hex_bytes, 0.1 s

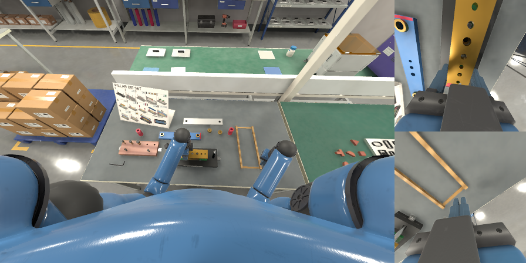R 382 750 219, 0 100 1, 82 0 -58, 5. L -70 760 286, 0 100 0, -4 0 -100, 56. Base. Head 0 60. Camera 848, 0 87 50, 100 0 0

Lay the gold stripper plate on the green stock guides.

800800800800800800EBC7FF7FE81C800800800837800800800800800
